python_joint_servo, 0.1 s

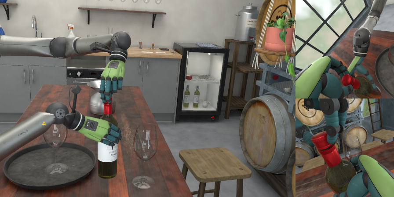R joints 37 16 -40 95 20 -54 82, 651 14 976, 25 74 -62, 95 -32 1, 66, tips 16 3 124, 20 83 125, 4 85 125, -12 84 122, -27 82 109. L joints 89 13 -73 49 112 -83 -62, 646 13 1110, 1 -3 -100, 14 99 -3, 23, tips 17 -25 124, 24 -64 126, 6 -62 126, -10 -43 56, -22 -42 51. Camera 805 -998 1425, -2 96 -29, 100 3 6
right.servo_j([0.637, 0.285, -0.696, 1.651, 0.343, -0.936, 1.437])
right.gripper.move(0.066)
right.move_thumb(0.016, 0.003, 0.124)
right.move_index(0.020, 0.083, 0.125)
right.move_middle(0.004, 0.085, 0.125)
right.move_ring(-0.012, 0.084, 0.122)
right.move_little(-0.027, 0.082, 0.109)
left.servo_j([1.553, 0.231, -1.278, 0.854, 1.957, -1.449, -1.089])
left.gripper.move(0.023)
left.move_thumb(0.017, -0.025, 0.124)
left.move_index(0.024, -0.064, 0.126)
left.move_middle(0.006, -0.062, 0.126)
left.move_ring(-0.010, -0.043, 0.056)
left.move_little(-0.022, -0.042, 0.051)

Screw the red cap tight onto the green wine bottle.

right.servo_j([0.645, 0.291, -0.696, 1.642, 0.377, -0.932, 1.423])
right.gripper.move(0.051)
right.move_thumb(0.016, 0.038, 0.120)
right.move_index(0.019, 0.069, 0.124)
right.move_middle(0.004, 0.077, 0.124)
right.move_ring(-0.012, 0.079, 0.122)
left.servo_j([1.554, 0.229, -1.279, 0.851, 1.959, -1.461, -1.095])
left.gripper.move(0.008)
left.move_thumb(0.007, -0.055, 0.112)
left.move_index(0.022, -0.047, 0.119)
left.move_middle(0.006, -0.048, 0.119)
left.move_ring(-0.010, -0.043, 0.055)
left.move_little(-0.021, -0.041, 0.052)
